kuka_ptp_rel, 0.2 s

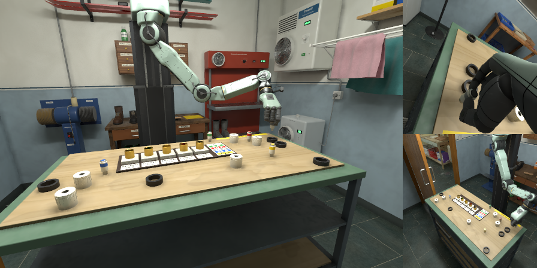R joints -65 36 73 -38 -101 74, 460 523 75, 0 0 -100, 94 -34 0, 7, tips 22 37 128, 24 73 131, 8 52 82, -13 49 73. Torso joints 685. Base. Camera 1236 -121 300, -91 31 -27, 32 95 -2

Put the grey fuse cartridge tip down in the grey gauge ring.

PTP_REL {A1 1.83, A2 -3.19, A3 9.54, A4 -0.61, A5 -3.99, A6 -5.41}
GRIP(0.0)
SET_middle({middle_x 0.0, middle_y 0.0, middle_z -1.4})
SET_ring({ring_x 0.0, ring_y 0.5, ring_z -1.0})
